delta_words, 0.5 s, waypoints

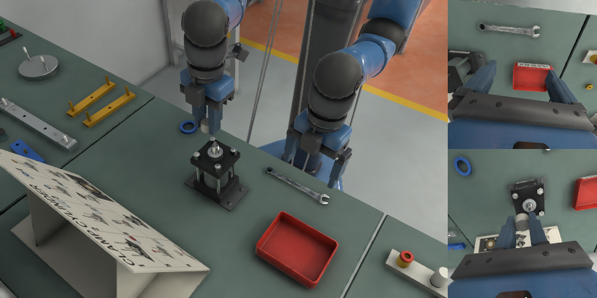R -39 544 566, -3 100 -3, 81 0 -59, 27. L 173 598 492, -3 100 -4, 75 0 -67, 94. Base. Camera 1599, -1 74 67, 100 1 0

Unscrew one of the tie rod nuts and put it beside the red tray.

R left 95 down 51 away 65 tipaway 0 close 27 L left 103 up 4 away 45 tipaway 1 cw 35 tipright 2 close 74 B500500500
